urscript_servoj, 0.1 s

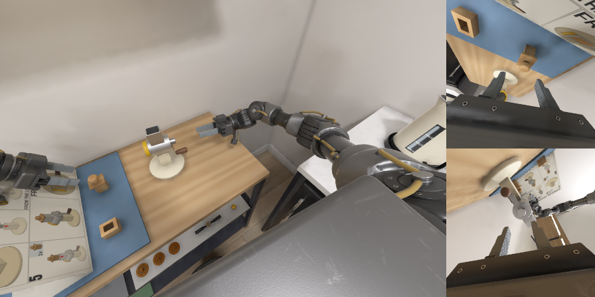R joints 52 38 -60 62 -44 58 51, 602 -173 133, 7 100 0, -94 6 34, 44. L joints 104 46 -124 89 -36 29 -108, 590 276 147, 9 -55 -83, 95 30 -10, 62. Torso joints 739. Base. Camera 119 -34 630, 57 -28 -77, -45 -90 0
servoj([0.9098, 0.6551, -1.0539, 1.0859, -0.7623, 1.0092, 0.8838]) # right
rq_move(153) # right
servoj([1.8151, 0.8039, -2.1728, 1.5585, -0.6284, 0.5044, -1.8857]) # left
rq_move(112) # left
set_torso([0.739])
set_base([0.000, 0.000, 0.0000])

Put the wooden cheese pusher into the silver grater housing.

servoj([0.9102, 0.6559, -1.0522, 1.0878, -0.7631, 1.0086, 0.8854]) # right
servoj([1.8214, 0.7977, -2.1916, 1.5227, -0.6223, 0.5195, -2.0466]) # left
set_torso([0.738])
